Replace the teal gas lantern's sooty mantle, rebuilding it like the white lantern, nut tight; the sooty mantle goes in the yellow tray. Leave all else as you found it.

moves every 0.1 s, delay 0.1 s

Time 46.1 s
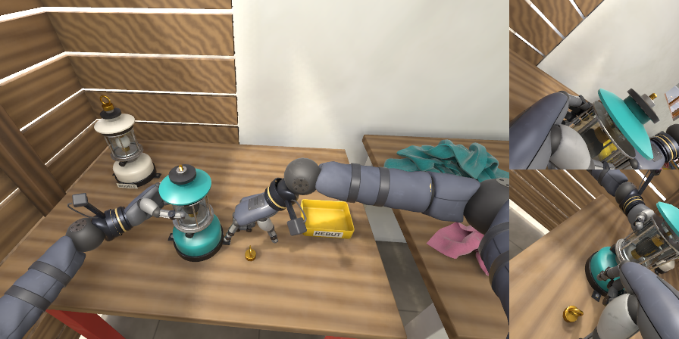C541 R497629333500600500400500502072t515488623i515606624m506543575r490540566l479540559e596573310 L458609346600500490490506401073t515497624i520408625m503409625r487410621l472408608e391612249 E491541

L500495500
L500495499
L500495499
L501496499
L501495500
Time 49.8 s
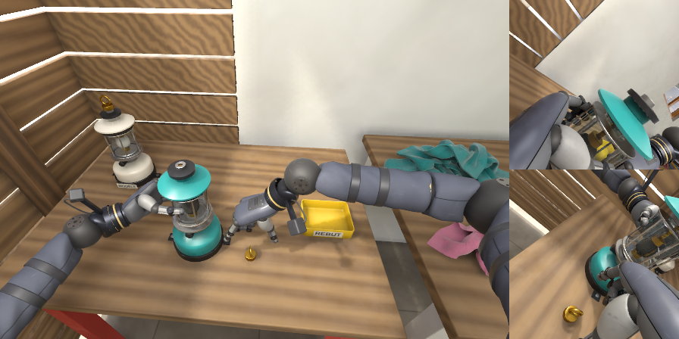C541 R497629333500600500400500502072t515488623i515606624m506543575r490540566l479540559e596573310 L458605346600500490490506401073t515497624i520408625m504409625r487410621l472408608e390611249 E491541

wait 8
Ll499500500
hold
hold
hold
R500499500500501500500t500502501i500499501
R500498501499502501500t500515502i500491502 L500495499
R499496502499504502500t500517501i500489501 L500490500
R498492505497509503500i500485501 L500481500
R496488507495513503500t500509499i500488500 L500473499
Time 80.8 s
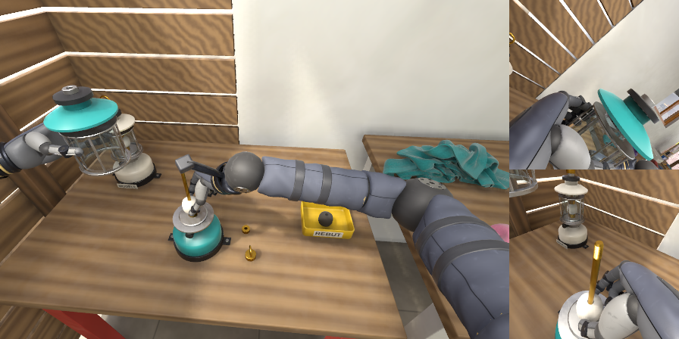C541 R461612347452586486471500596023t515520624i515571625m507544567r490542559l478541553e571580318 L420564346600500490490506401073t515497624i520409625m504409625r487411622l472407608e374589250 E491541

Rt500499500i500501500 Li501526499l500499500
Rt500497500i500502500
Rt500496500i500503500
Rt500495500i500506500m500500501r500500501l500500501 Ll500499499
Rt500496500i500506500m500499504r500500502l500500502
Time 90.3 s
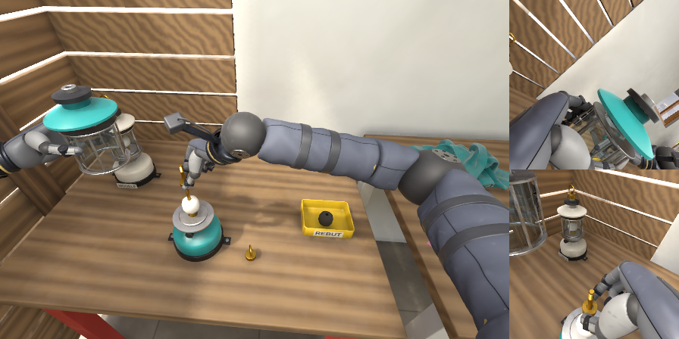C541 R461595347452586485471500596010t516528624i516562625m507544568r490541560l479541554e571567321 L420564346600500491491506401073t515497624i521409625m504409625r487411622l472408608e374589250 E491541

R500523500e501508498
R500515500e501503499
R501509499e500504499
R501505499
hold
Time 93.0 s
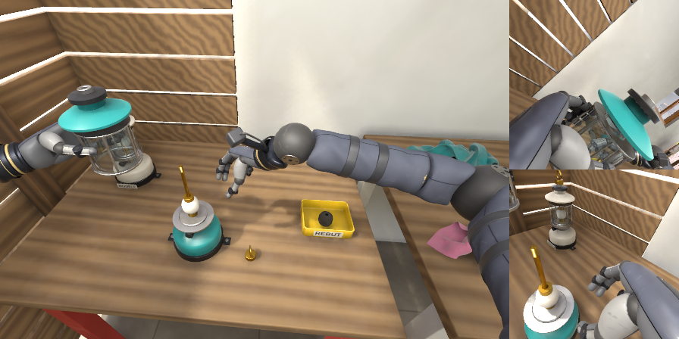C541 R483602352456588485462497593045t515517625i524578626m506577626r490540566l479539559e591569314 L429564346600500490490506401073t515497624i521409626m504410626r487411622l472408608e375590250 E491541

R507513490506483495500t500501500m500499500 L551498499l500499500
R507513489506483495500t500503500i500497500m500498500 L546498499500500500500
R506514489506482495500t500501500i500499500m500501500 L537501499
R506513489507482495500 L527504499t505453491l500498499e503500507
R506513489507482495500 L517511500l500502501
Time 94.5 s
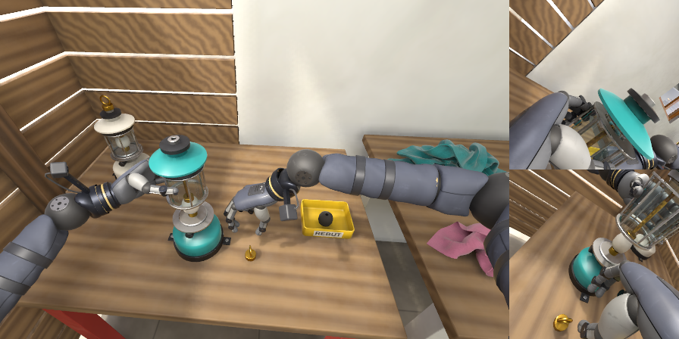C541 R495624336495600494402496519042t515518624i524575625m506575625r490540566l479539559e597570311 L458590346600500490490506401073t516497624i521409626m504410626r487411622l472408608e386606251 E491541

R504522493504490497500 Ll499500500
R502522496502494499500
R501517498
R501510499
hold
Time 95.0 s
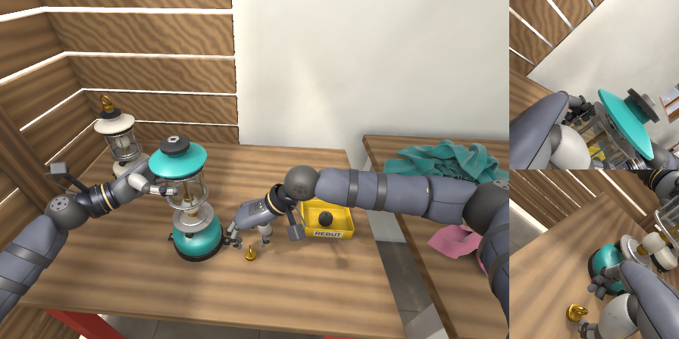C541 R497634333500600500400500502042t515518624i524575625m506575625r490540566l479539559e596574310 L458590346600500490490506401073t516497624i521409626m504410626r487411622l472408608e386606251 E491541

hold
hold
R499506501 L501501500
R499513502 L501503500
R499520501 L500504499
R500523500 L500503499
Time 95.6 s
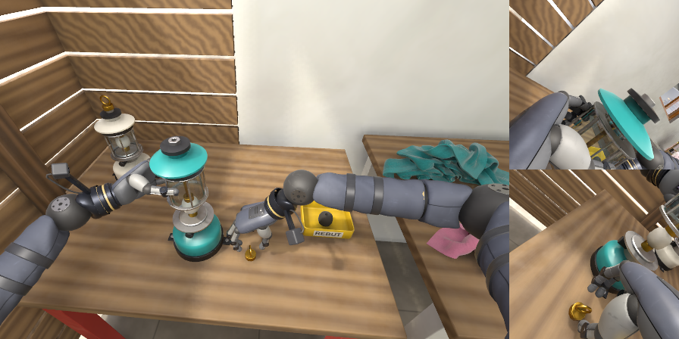C541 R497638334500600500400500503042t515518624i524575625m506575625r490540566l479539559e595576310 L458591347600500490490506401073t516497624i521409626m504410626r487411622l472408608e386606251 E491541

R500521499 L500503499
R500517499 L500503500
R500509500 L500502500
hold
hold
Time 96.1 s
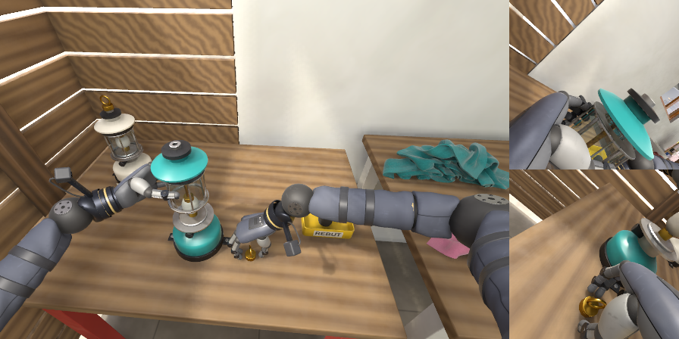C541 R497647334500600500400500502042t515518624i524575625m506575625r490540566l479539559e593581309 L458593347600500490490506401073t516497624i521409626m504410626r487411622l472408608e387607251 E491541

hold
L500503499501500501500
L500508499
L500513499
L500514499
L500513499
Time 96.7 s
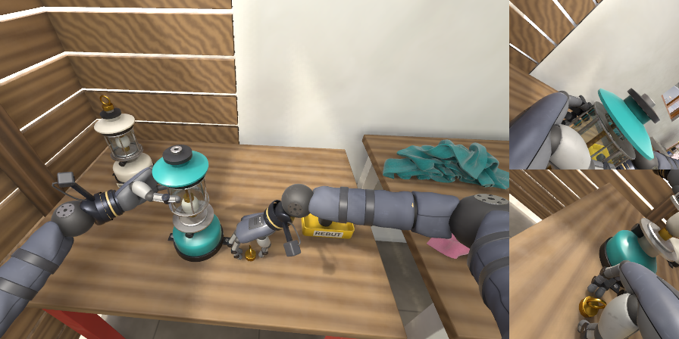C541 R497647334500600500400500502042t515518624i524575625m506575625r490540566l479539559e593581309 L458596346600502490490507401073t516497624i521409626m504410626r487411622l472408608e388609250 E491541

L500511499e502502499
L501509499
L500506500
L500503500
hold
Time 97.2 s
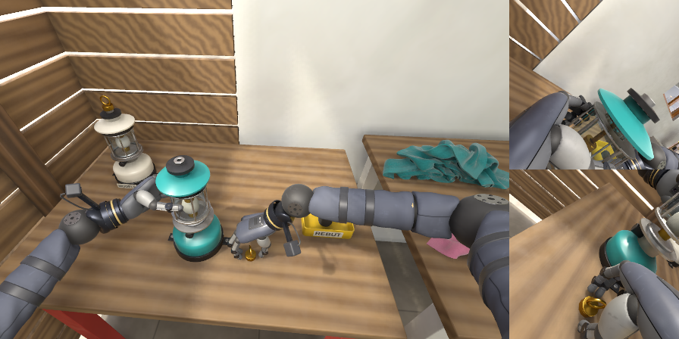C541 R497647334500600500400500502042t515518624i524575625m506575625r490540566l479539559e594581309 L458603346600501490490506401073t516497624i521409626m504410626r487411622l472408608e390611249 E491541

R500500499
hold
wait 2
L500500499
L500503499t502453491
L500505499500500499500
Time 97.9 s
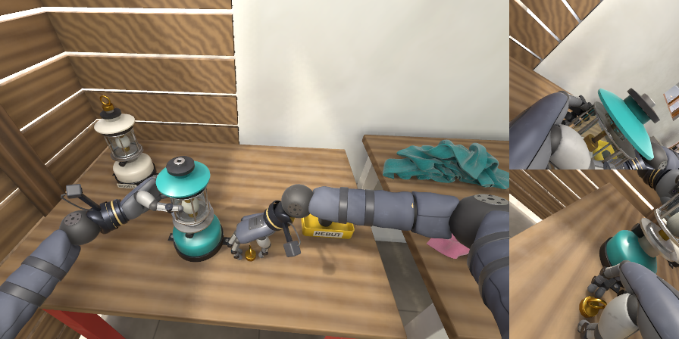C541 R497647334500600500400500502042t515518624i524575625m506575625r490540566l479539559e593581309 L458603346600501490490507401073t516497624i521409626m504410626r487411622l472408608e390611249 E491541

L501505499
L500505499
L500506499
L500506499
L500505499
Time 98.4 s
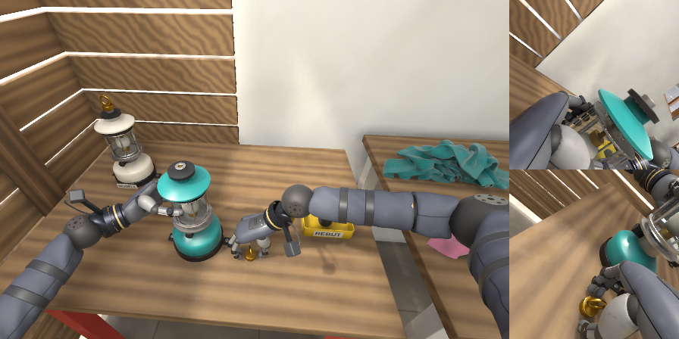C541 R497647334500600500400500502042t515518624i524575625m506575625r490540566l479539559e593581309 L458607346600501490490507401073t515497624i521409626m504410626r487411622l472408608e392613249 E491541

L500504499
L500503499
hold
hold
hold
Rt500505500i500496500m500495500 L500501500t502476499i500513501m500506500r500503500
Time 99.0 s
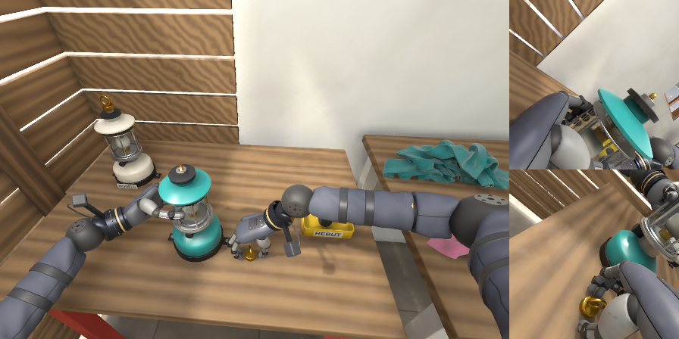C541 R497647334500600500400500502042t515518624i524575625m506575625r490540566l479539559e593581309 L458609346600501490490506401073t515497624i521409626m504410626r487411622l472408608e393614249 E491541

Lt499500500i500501500m500501500r500500501
Ri500496500m500495500 L500500499t499501500i500499500m500499500r500498500l500498499
Rt500504500i500496500m500495500 Lt499502500i500498500m500497500r500497500l500497499
Ri500496500m500495500 Lt499503500i500497500m500496500r500496500l500496498
Rt499503500i500496500m500495500 Lt500508500i500493500m500492500r500492500l499492497
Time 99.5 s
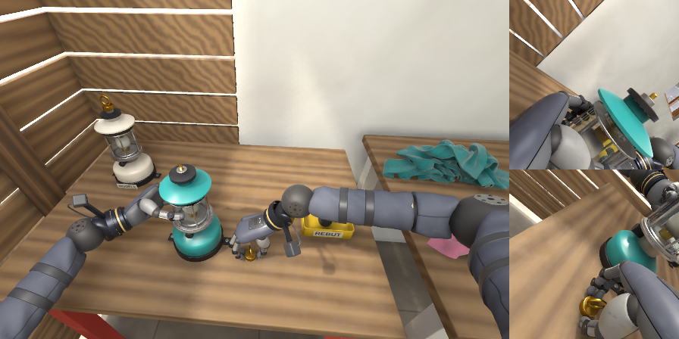C541 R497647334500600500400500502031t516523624i524570625m506569625r490540566l479539559e593581309 L458609346600501490490507401078t515500624i521406625m504407626r487409622l472408608e393614249 E491541

Rt499504500i500496500m500495500 Lt500513498i500490499m500488500r500489500l499489494
Rt500499500i500496500m500501500 Li500491498r500490499
Ri500496500m500501500 Lt500505499i500496499r500492499l500493496
Rt500505499i500499500m500497499 Lt500501500
Rt501514497i499497499m500493498r500501498l500500498
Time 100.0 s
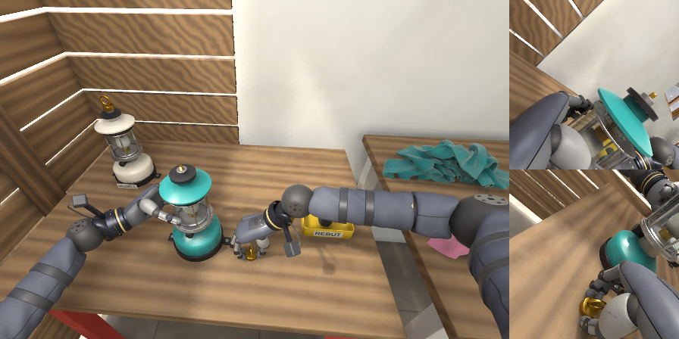C541 R497647334500600500400500502027t515524624i524565625m506566625r490540566l479539559e593581309 L458609346600501490490507401096t515513622i521394624m504394626r487395622l472399604e393614249 E491541

Rt501515497i499497499m500493498r500500497
R500497500t501515496i499494498m499493497l501500497 L496500500
R500492500i499493498m499492497r500500497 L490499501
R500482500t501514496m500491497r500500497l501501498e502489503 L481499502
R500471500m500491497r500500497l500500498e504483504 L474499503
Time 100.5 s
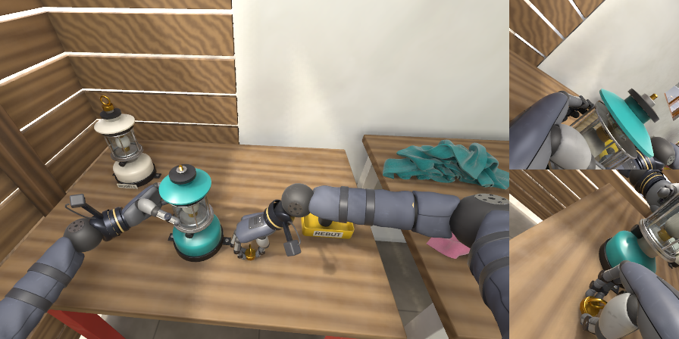C541 R497646334500600500400500503022t515528624i523564625m506565625r491540562l479539556e594581309 L456609346600501490490507401096t515513623i521394624m504394626r487393621l473398603e392613249 E491541

R499459500500498500500t501515496i499493498r500500497l500500498 L472498506499503501500
R498449500500495500500t501518495i499492498m499490496l500500498 L473495509498506501500
R497444501500491499500t501520494i499491497m500489496r499501497l500501498 L475491514497510500500
R495443502500487499500l500501498 L477488518496514500500
R493443503500484500500e488475511 L481487517497514500500
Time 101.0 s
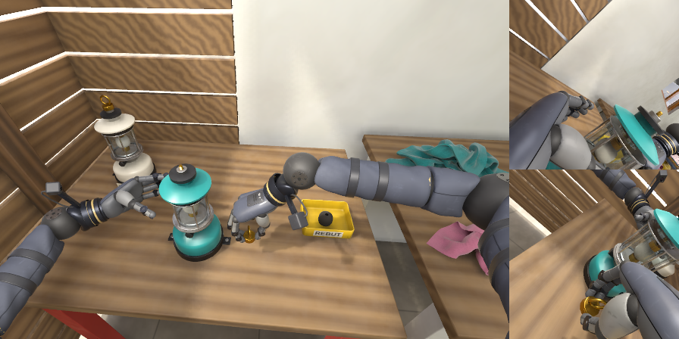C541 R496624334500600500400500496021t516528624i524564625m506564625r490540558l479540553e595570312 L442607350598501482482504402096t515513623i521394624m504394626r487393621l473398603e390608256 E491541

R493443503499483500500r500501499l500501499 L486490512498510501500
R493443502499483500500 L493495506498506501500
R493443501500483500500
R492444502500484500500r500502499
R491446503500485500500e474474510 Le500500499
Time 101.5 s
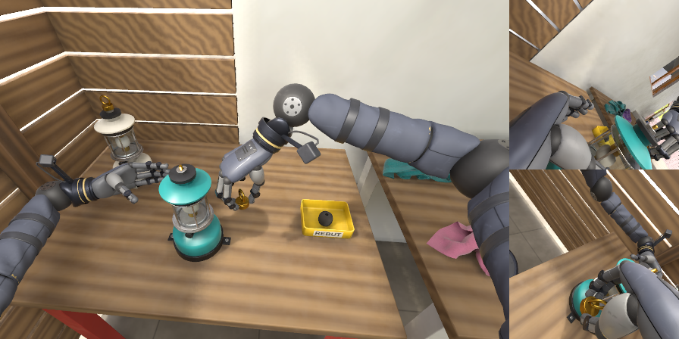C541 R492593335500600500406500466021t515528624i524564625m507564625r490541556l478541551e586558318 L435603355594500467467500406096t515513623i521394624m504394626r487393621l473398603e394600270 E491541

R487453504500486500500e469474510
R479463507500489500500e465479509
R469475511500493500500e457484509
R459486515500496499500e449487507 L499500500
R454495516e447491504
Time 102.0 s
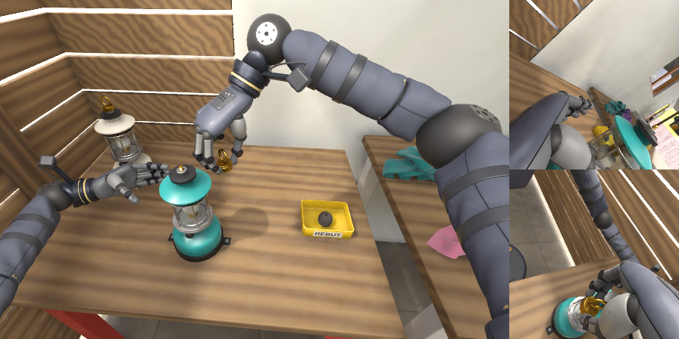C541 R483572339499600500416500446021t515528624i524563625m507564625r490543556l478541551e569547323 L435603355594500467467500406096t515513623i521394624m504394626r487393621l473398603e394600270 E491541

R452499517e446492500
R460500514
R473500509
R486499506
R495500503
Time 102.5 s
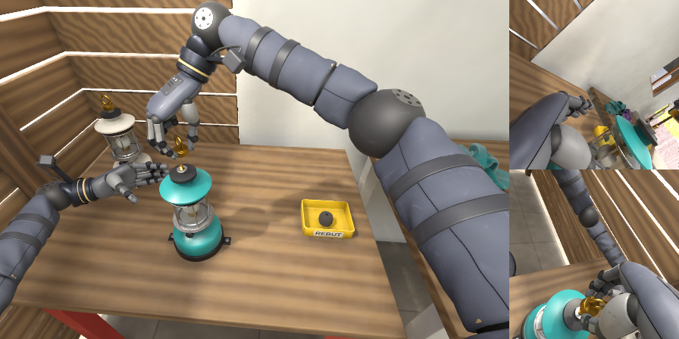C541 R462570346501600499417500444021t515528624i524563625m507564625r490543556l478541551e544543322 L435603355594500467467500406096t515513623i521394624m504394626r487393621l473398603e394600270 E491541

hold
hold
hold
hold
R500503500
R500508500
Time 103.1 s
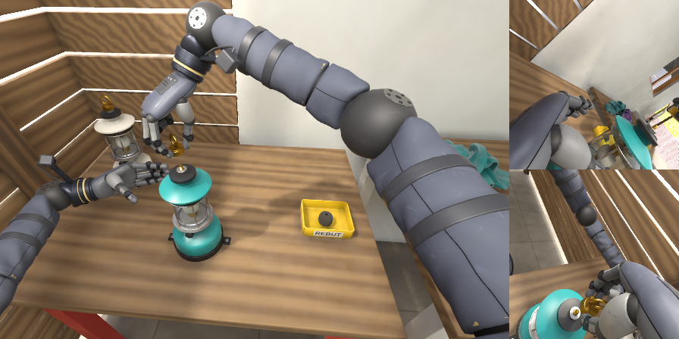C541 R460570346500600500417500445021t515528624i524563625m507564625r490543556l478541551e542543322 L435603355594500467467500406096t515513623i521394624m504394626r487393621l473398603e394600270 E491541

R500513500
R500515500
R501514500
R501511500
R500507500
